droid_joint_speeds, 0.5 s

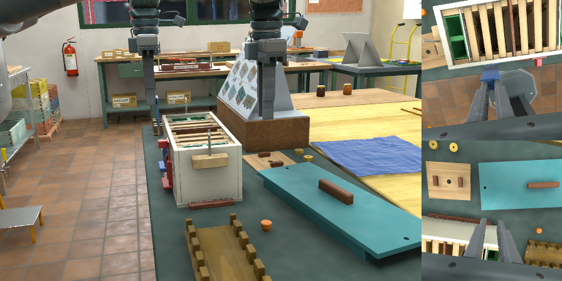R joints 108 25 -113 86 -73 76 65, 673 -141 188, 0 0 -100, -16 -99 0, 22. L joints 114 26 -109 126 -77 71 85, 453 77 201, -1 1 -100, -16 -99 -1, 12. Torso joints 756. Base. Camera 253 -933 393, 32 90 -29, 94 -35 -3

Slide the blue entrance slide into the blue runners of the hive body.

[0.00, 0.00, 0.00, 0.00, 0.00, 0.00, 0.00, 0.83, -0.02, -0.01, 0.00, -0.04, -0.01, 0.00, -0.03, 0.94, 0.000, 0.000, 0.000, 0.000]
